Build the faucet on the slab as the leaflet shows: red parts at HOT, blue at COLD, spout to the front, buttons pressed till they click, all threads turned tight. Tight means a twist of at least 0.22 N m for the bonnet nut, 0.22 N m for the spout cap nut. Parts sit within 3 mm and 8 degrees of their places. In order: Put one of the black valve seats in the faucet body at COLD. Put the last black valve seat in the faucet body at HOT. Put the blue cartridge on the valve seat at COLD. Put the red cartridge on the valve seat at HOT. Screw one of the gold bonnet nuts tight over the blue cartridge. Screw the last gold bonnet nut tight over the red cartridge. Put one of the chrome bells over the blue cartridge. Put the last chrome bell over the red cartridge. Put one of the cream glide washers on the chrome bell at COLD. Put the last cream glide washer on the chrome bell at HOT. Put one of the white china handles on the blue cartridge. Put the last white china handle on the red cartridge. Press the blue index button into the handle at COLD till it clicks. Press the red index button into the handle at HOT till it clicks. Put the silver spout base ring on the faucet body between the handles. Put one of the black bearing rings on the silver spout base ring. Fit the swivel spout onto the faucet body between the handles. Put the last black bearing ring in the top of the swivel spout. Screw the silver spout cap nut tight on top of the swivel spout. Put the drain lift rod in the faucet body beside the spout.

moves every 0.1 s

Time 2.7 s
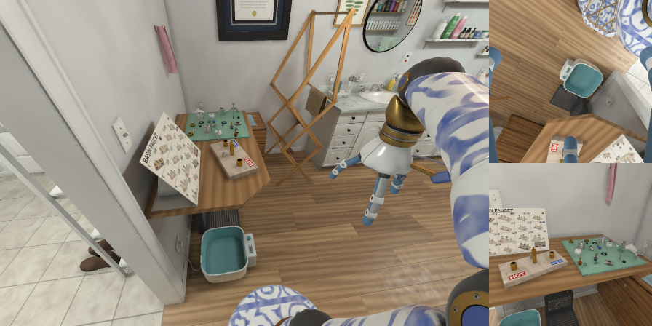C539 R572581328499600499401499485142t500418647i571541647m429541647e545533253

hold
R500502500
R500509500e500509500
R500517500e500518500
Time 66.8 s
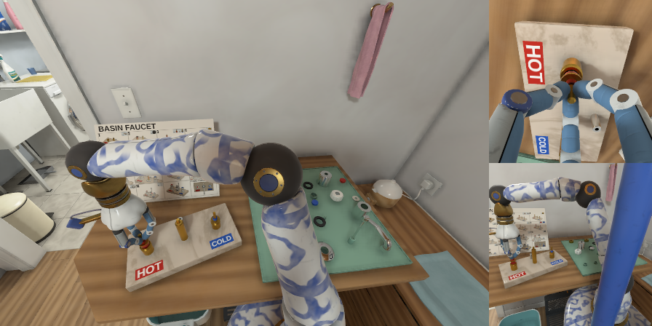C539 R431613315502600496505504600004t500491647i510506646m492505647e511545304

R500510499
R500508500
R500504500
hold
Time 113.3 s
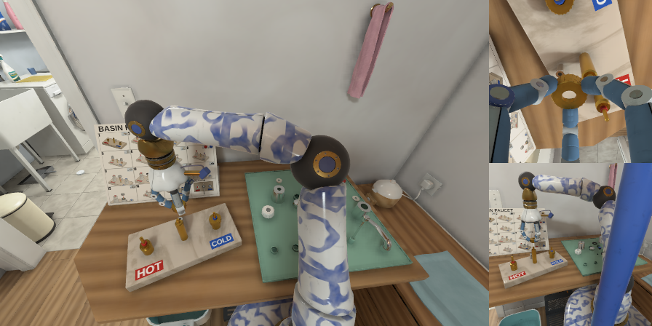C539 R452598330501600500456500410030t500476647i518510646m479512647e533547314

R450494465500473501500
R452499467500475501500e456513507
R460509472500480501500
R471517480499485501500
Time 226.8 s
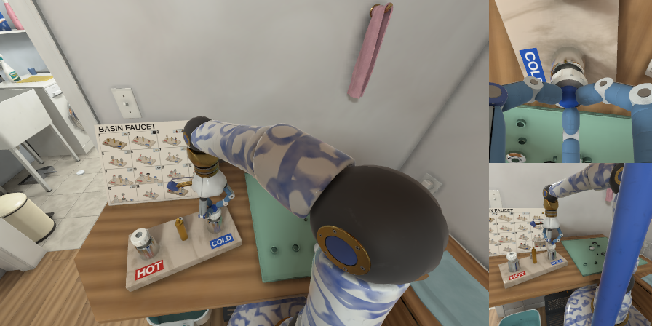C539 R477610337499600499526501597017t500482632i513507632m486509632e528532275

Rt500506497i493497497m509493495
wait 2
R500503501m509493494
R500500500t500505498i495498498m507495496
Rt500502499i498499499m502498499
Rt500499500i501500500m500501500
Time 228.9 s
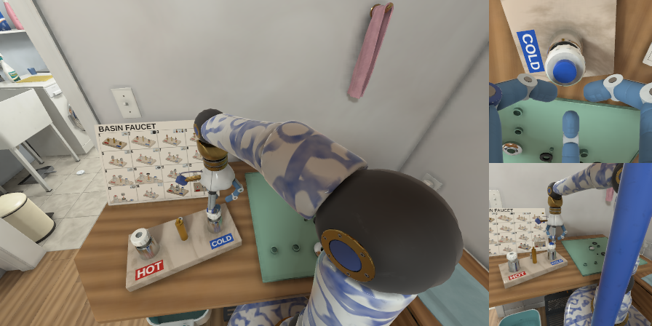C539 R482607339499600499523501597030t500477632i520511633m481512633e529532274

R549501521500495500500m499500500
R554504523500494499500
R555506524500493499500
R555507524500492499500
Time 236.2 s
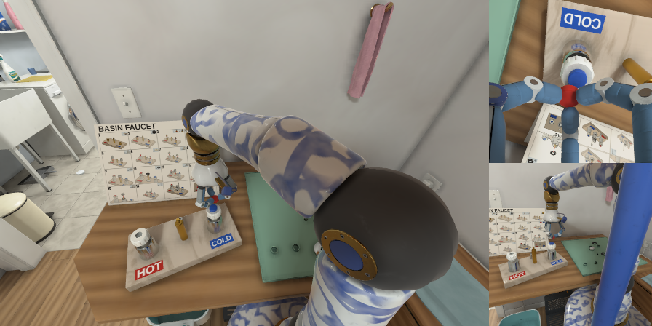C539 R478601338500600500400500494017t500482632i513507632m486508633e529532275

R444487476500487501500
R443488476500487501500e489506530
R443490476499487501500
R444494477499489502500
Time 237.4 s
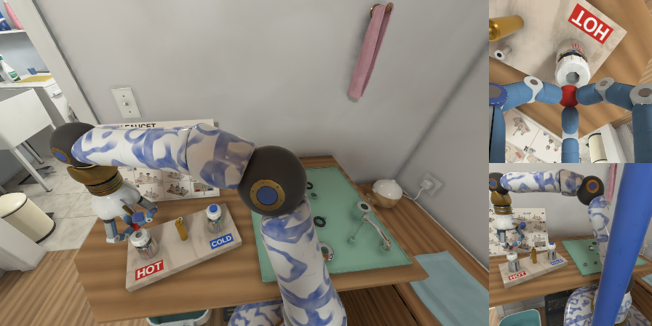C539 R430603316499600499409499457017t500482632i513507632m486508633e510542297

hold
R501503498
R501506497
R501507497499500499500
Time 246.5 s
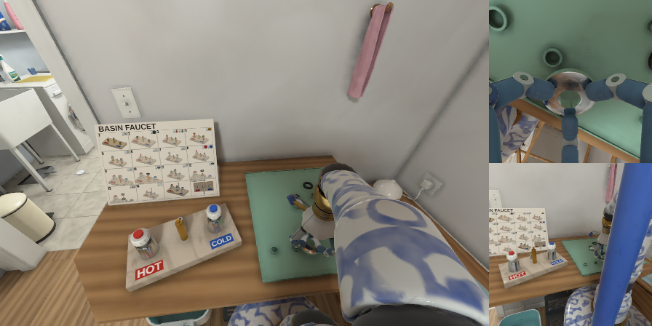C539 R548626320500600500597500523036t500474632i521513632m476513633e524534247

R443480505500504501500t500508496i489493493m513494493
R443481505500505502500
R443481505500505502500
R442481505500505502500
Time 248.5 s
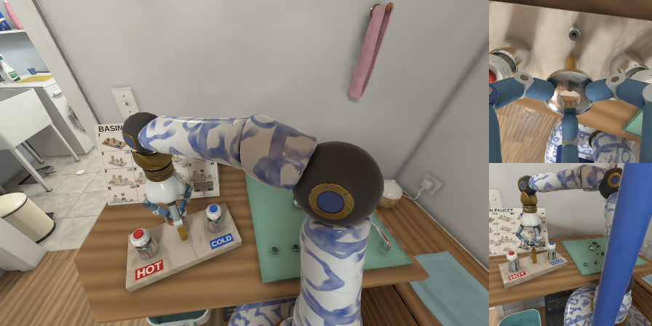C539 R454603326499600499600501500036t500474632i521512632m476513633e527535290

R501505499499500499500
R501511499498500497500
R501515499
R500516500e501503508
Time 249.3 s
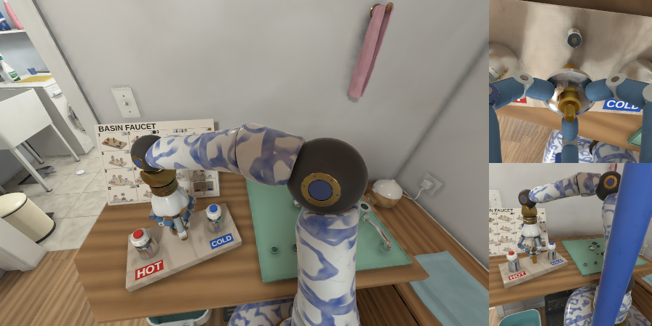C539 R454617326502600497600498500036t500474632i521513632m476513633e527538296

R500529500
R500526500
R500518500
R500510500
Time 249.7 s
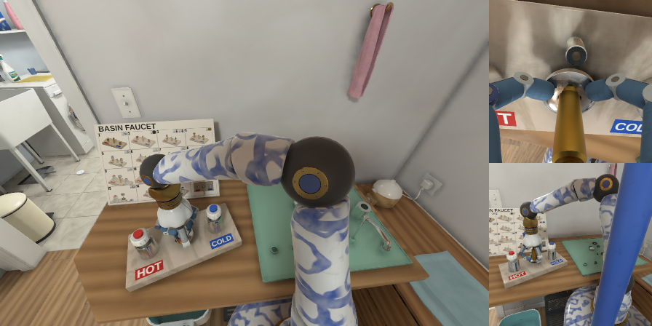C539 R454627326502600497600498500036t500474632i521513632m476513633e525539299

R500504500
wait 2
Rt500506497i492495495m510496494
Rt500502499i497498498m504499498
R500500500t500499500i501500500m499500500
Rt500498500i501501500m499501500
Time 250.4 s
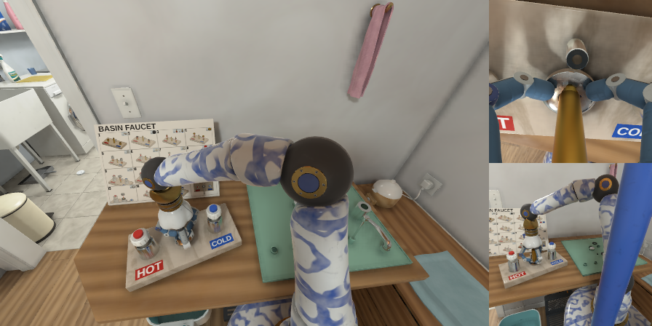C539 R454629326502600497600498500036t500474632i522513633m476513633e525539300

Rt500497500i502501500m498501500
Rt500495500i505503500m496502500
Rt500497500m497502500
hold
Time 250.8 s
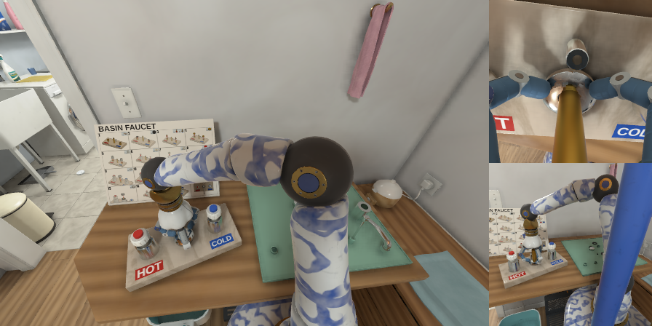C539 R454629326502600497600498500045t500469632i525515633m473515633e525539300

Rm500501499
hold
hold
R501490500e503499500
R501480500
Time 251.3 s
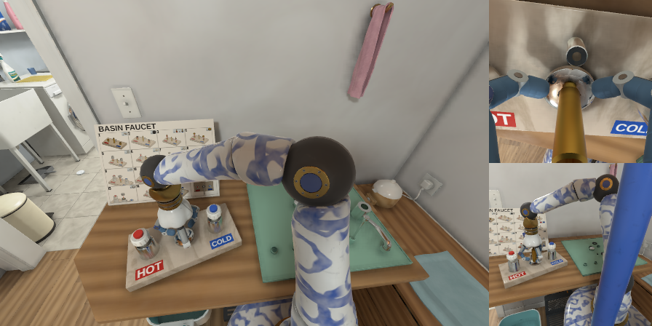C539 R454626326501600497600499500046t500469632i527516633m473516632e526539299

R500472500
R500467499
R500464500
R502464500
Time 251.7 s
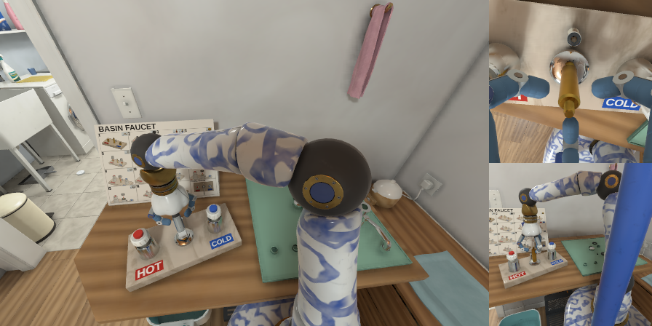C539 R454612326501600498600499500046t500469632i527516633m473516632e527537294

R508470504499499499500
R517477509499497499500t500499500e508497492
R532485518500494500500e514495486
R545492524500491500500e515494480
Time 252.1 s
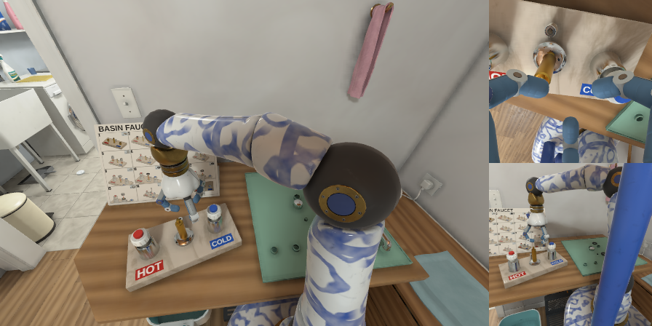C539 R464603331501600498600500507047t500468632i527516633m473516632e530535289

R552499527500490500500e512494478
R553503528500489499500
R555505529500487499500
R554506529500486499500
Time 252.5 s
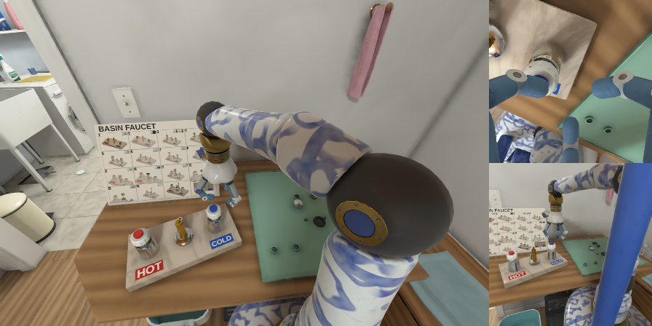C539 R487604344500600497597500525047t500468632i527516633m473516632e534533281

R554507529500486500500
R554507529500486500500
R554507529501486499500e520503512
R553507529501485499500e525505516
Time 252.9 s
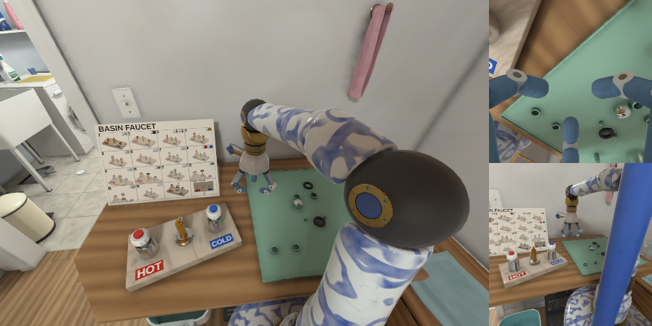C539 R507607355500600498591501542047t500468632i527516633m473516632e541533283

R553507529501485500500e527508518
R553507529500486500500e528510519
R553507529501486500500e529512520
R554507529501486500500e531515521
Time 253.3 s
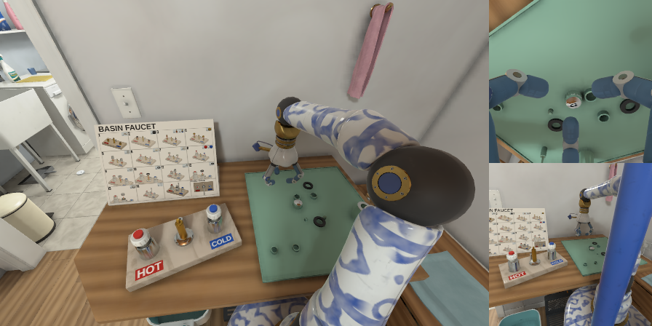C539 R533611370498600498578502563047t500468632i527516633m473516632e553538292

R553508529501486499500e530518521
R552510529501487499500e528520522
R551514529501488499500e527522523
R549518527501490500500
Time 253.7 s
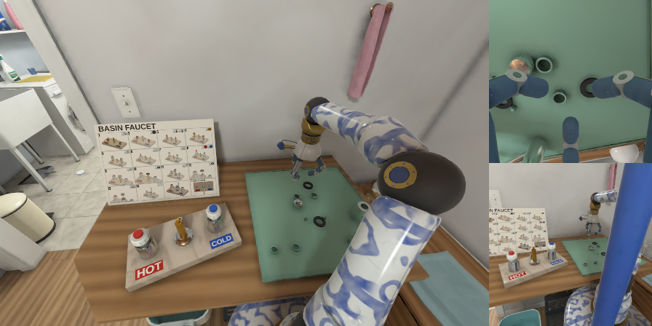C539 R555616383498600499564502577047t500468632i527516633m473516632e566546302

R539524522501492500500
R527527516501493499500
R514524509
R505518504501498499500
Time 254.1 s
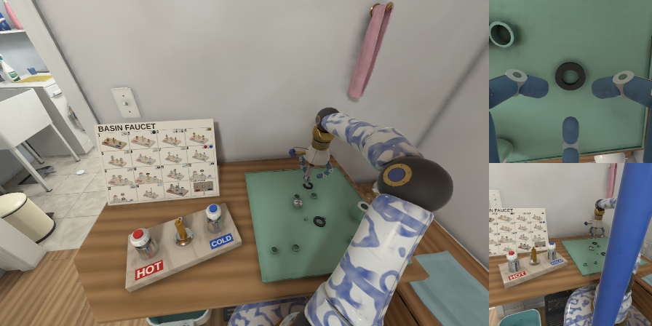C539 R565625388498600499558502581047t500468632i527516633m473516632e573554308

R500509501
R499503500
R499500500500500500500
hold
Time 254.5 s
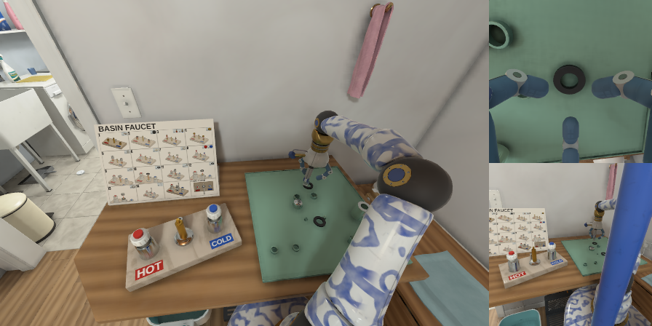C539 R565628389499600499557501582047t500468632i527516633m473516632e573554308

hold
R500507499500497500500
R500514499500494500500
R500518499500494500500e507506502
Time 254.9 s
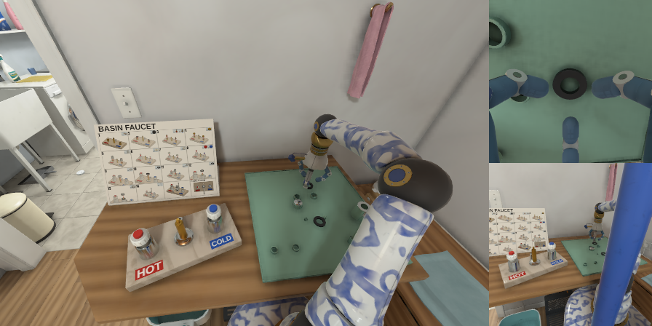C539 R565632388499600499553501585047t500468632i527516633m473516632e574555309

R499517500500495500500e507506502
R500513500
R500509500
R500505500
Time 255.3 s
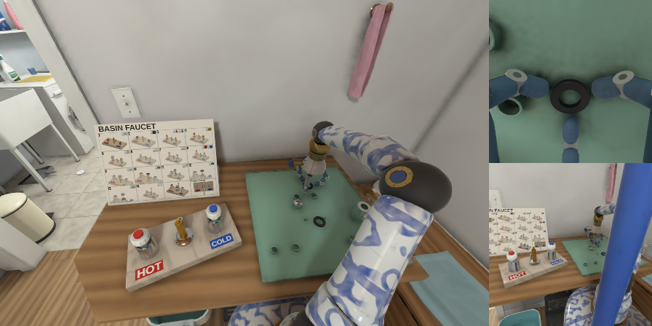C539 R565637388499600499550501587047t500468632i527516633m473516632e576557310

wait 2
Rt500502500i498499500m502499500
Rt500504500i496497500m504498500
hold
Ri496497500m504498500
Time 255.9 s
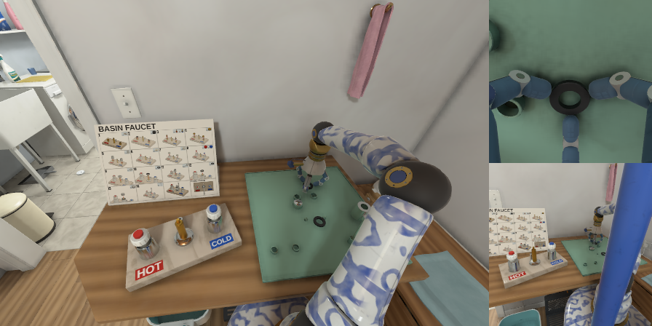C539 R565637388499600499550501587042t500471632i524514633m475515632e576557310

Rt500506500i496498500m504497500
Ri496498500
Ri496498500m504497500
Rt500500499i498499499m502499499
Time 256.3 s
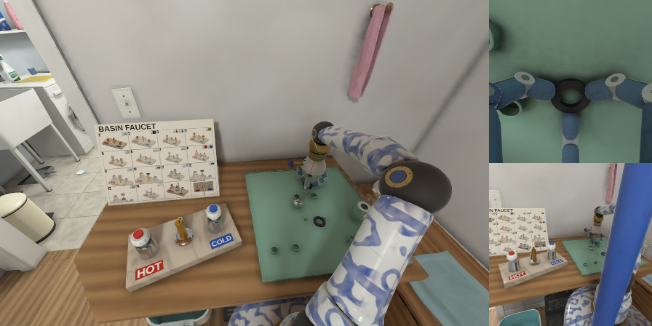C539 R565637388499600499550501587034t500475633i521512633m478512633e576557310

Rt500502498i495497497m505498498
Rm505498497
hold
Rt500503498i495497497
Rt500504498i494497497m506497497
Rt500504497i493496496m507497496
hold
R500499499t500506497i492495496m508496496
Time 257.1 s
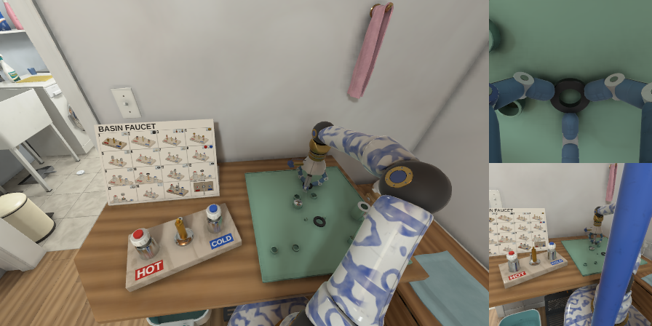C539 R565637388499600499550501587034t500474632i521512632m479512632e576557310

R499490499500499500500
R496479498500498500500
R484469491500496500500
R470464483500493500500e486480483
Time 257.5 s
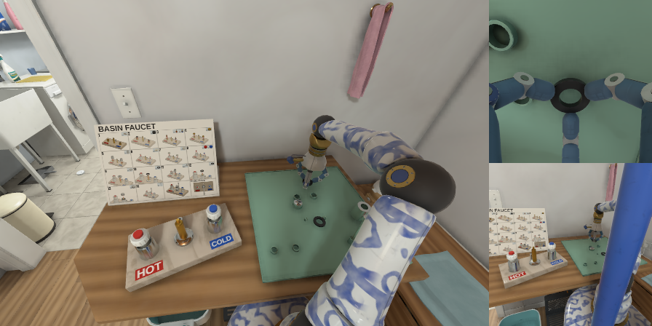C539 R562629387498600500547501588034t500474632i521512633m479512632e573554307

R457467477500491500500e483478480
R450475474500490500500e480478480
R446481471499489500500e478480480
R445484470499488500500e478483481
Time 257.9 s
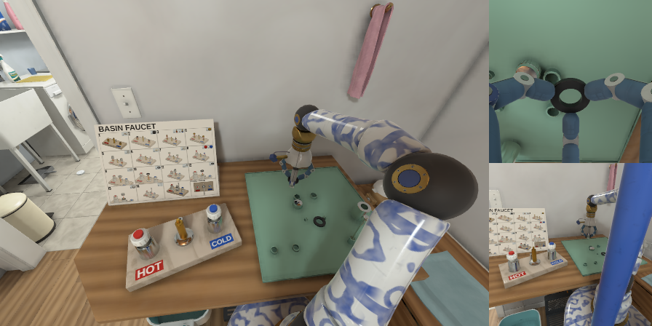C539 R542617376499600500534500594034t500474632i521512633m479512632e565544298

R444486470499487501500e478485482
R444486470499486501500e479486484
R443486469499486501500e479488485
R443487469499486501500e480490487
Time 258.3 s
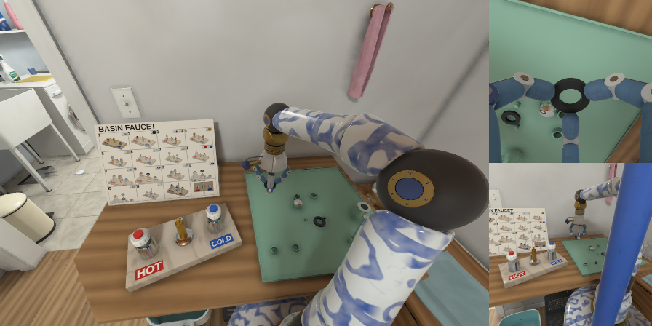C539 R522612364500600500517500599034t500474632i521512633m479512632e555538290

R443487470499486501500e481493490
R444487470499486501500e482495493
R444487470500486501500e483496496
R444487470500487501500e483497500
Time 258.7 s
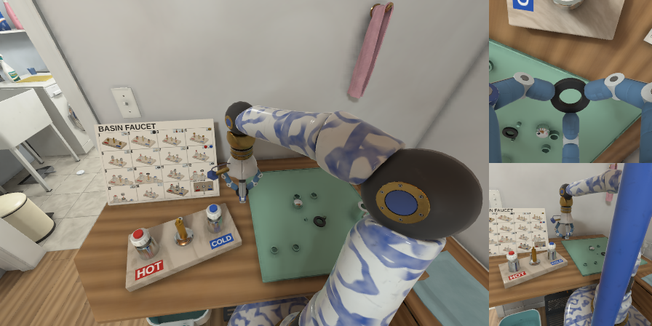C539 R495606349500600500494500600034t500474632i521512633m479512632e546535286

R443487470499487501500e482499504
R443488469499487501500e482501509
R443489470500489501500e482503514
R445491471500490501500e481505519
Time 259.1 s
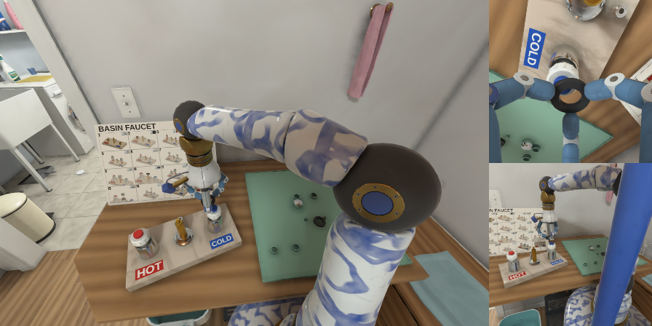C539 R471601335500600500476500597034t500474632i521512633m479512632e538535289

R451497474500491501500e481506521
R460503479500493501500
R475509487t500505498i491495495m507495496
R488512494499498501500
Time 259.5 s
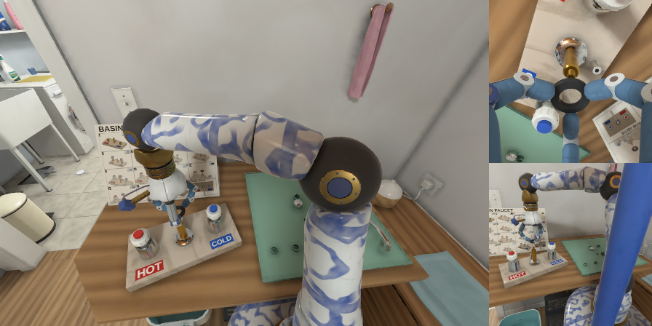C539 R455602326500600500467500594034t500474632i521511633m479512632e531537296

R497509498
Ri493496495m506496496
Rt500504498i494497496m505497497
hold
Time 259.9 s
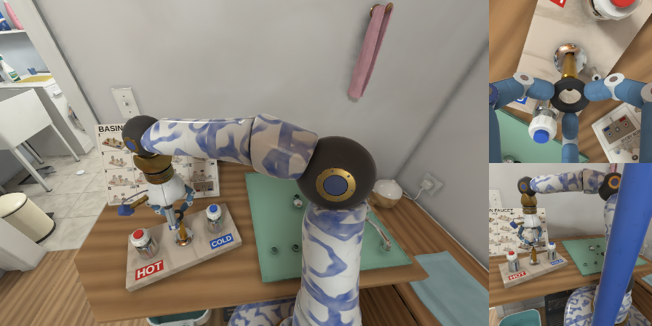C539 R454604325500600499466501594034t500474633i521511633m479512632e530538297

R500501501
R500504500
R501509500
R501514500
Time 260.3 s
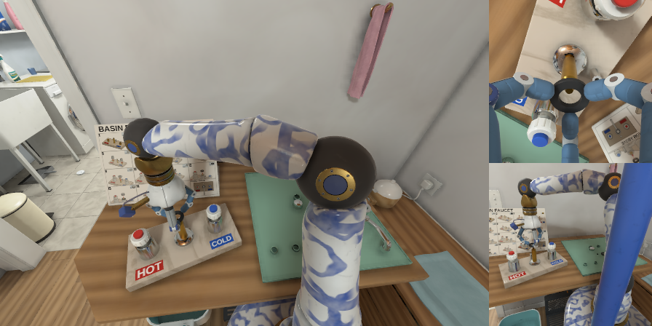C539 R454605325499600499466501594034t500474633i521511632m479512632e530538298

R500517501
R500517501
R500517500
R500522500
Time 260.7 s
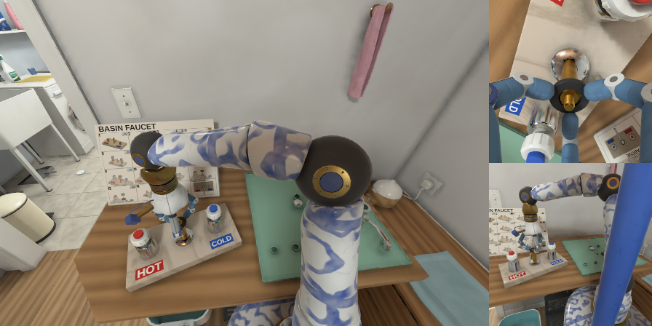C539 R454614326500600499466501594034t500474633i521511632m479512632e530539299

R500527500
R500527500e500505509
R500523500t500505497i493496496m506497496e500505509
R500517500t500506497m507496496e500503506
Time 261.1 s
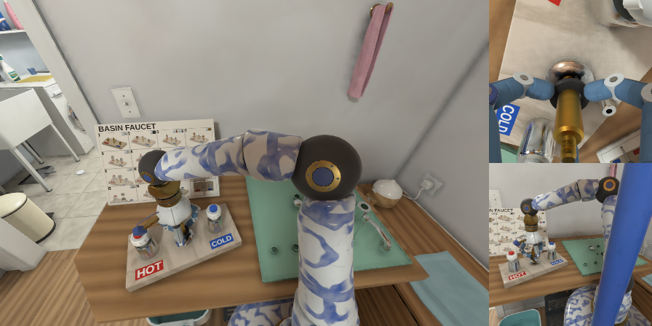C539 R454625326500600499466501594034t500474633i521511632m479512632e529541303

R500510500i492496496m508496496e500501503
R500504500e500501501
R500501500e501500500
Re501500500
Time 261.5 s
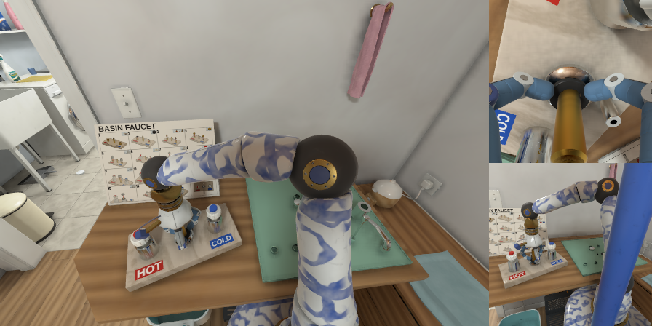C539 R454627326500600499466501594034t500474633i521511632m479512632e529541304

hold
Rt500504498i494496497m506497497
Rt500502499i498499499m502499499
Rt500499500i501500500m499500500
Rt500498500i501501500m499501500
Rt500497500i502501500m498501500
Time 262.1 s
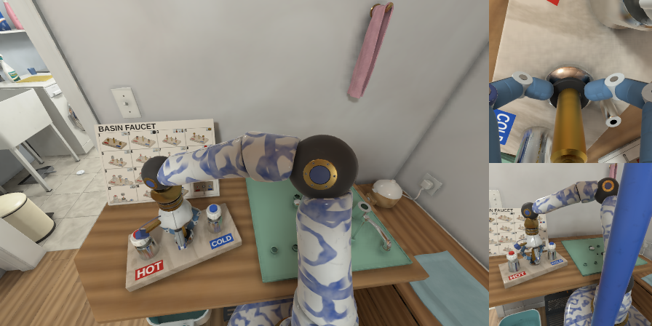C539 R454627326499600499466501594035t500473633i521512632m478512632e529541304

Rt500495500i505503500m495503500
Rt500497500i505503500
hold
hold
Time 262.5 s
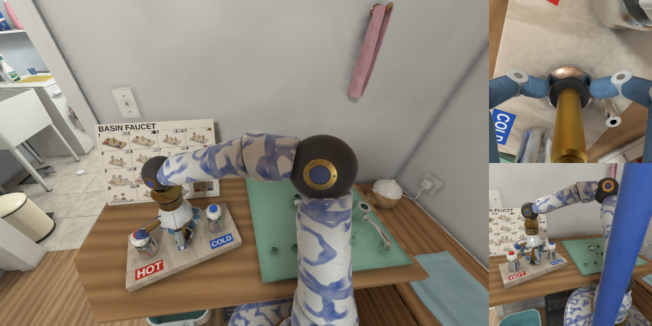C539 R454627326499600499466501594045t500469633i526515633m474515632e529541304

hold
R500496500
R500493500
R500494500
hold
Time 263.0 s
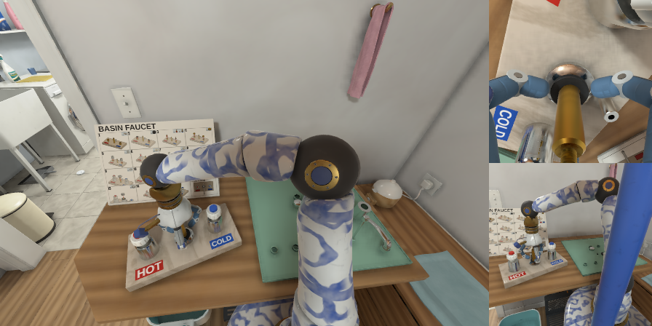C539 R454626326499600499466501594045t500469633i527515633m474515632e529541303

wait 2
Rt500499502i502502502m498501502
Rt500488510i511507510m489507510
Rt500471515i527516515m473516515
Rt500461512i536521512m464521512
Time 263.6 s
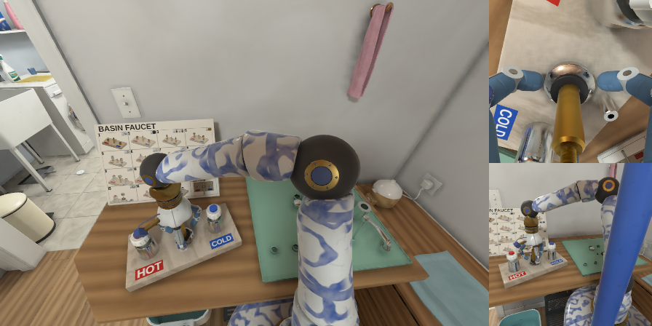C539 R454625326500600499466501594071t500456643i538522643m462522642e529541303

Rt500466504i532519504m468519504
Rt500477499i520512499m480512499
Rt500488498
hold
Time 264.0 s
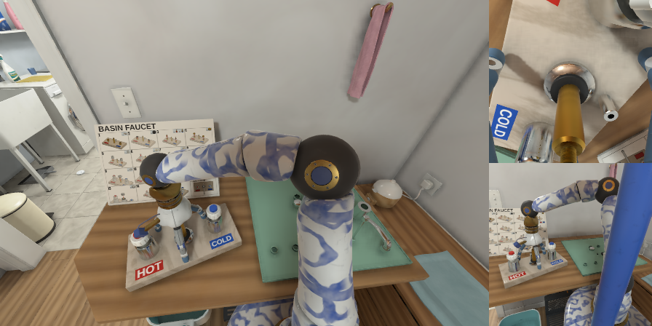C539 R454625326500600499466501594142t500422647i569540647m431540647e529541303

Rt500497500
Rt500499500
hold
R500495500t500507500i495497500m505497500
